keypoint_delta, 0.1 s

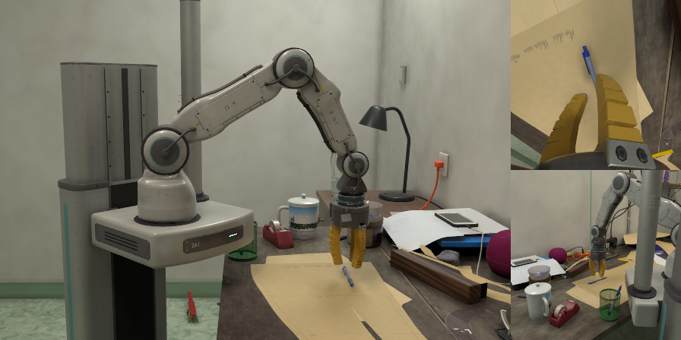R 231 435 1291, 0 100 0, 100 0 -2, 31. Camera 478, 0 16 99, 100 0 0

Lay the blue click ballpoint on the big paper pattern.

R489456499470500500528501499
